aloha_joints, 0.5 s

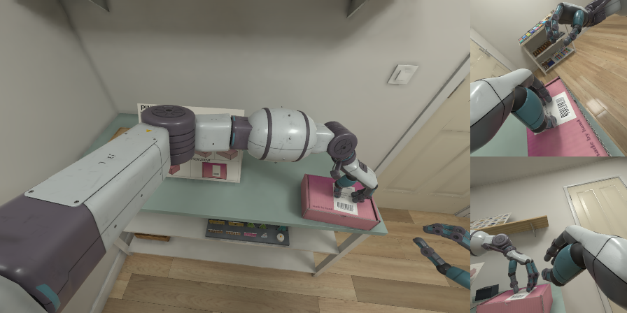R joints -14 14 40 111 142 -47 -66, 421 -478 957, 77 60 -22, 51 -36 78, 19, tips 21 38 153, 30 77 154, 6 78 154. L joints 92 2 -95 81 88 -47 -22, 577 -343 892, 1 0 -100, 11 99 0, 37, tips 21 -29 153, 29 -86 155, 6 -86 154. Torso joints 513. Base. Head 6 47. Camera 170 8 1484, 68 7 -73, 10 -99 0
[1.609, 0.036, -1.664, 1.409, 1.531, -0.814, -0.382, 0.31, 0.021, -0.029, 0.153, 0.029, -0.086, 0.155, 0.006, -0.086, 0.154, -0.245, 0.253, 0.689, 1.933, 2.483, -0.818, -1.159, 0.16, 0.021, 0.038, 0.153, 0.030, 0.077, 0.154, 0.006, 0.078, 0.154, 0.513, 0.000, 0.000, 0.000, 0.101, 0.818]

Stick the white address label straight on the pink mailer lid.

[1.622, 0.060, -1.691, 1.510, 1.470, -0.794, -0.274, 0.31, 0.021, -0.030, 0.153, 0.029, -0.087, 0.155, 0.006, -0.086, 0.154, -0.243, 0.254, 0.688, 1.931, 2.482, -0.816, -1.159, 0.15, 0.022, 0.039, 0.153, 0.030, 0.077, 0.154, 0.006, 0.078, 0.154, 0.513, 0.000, 0.000, 0.000, 0.101, 0.818]
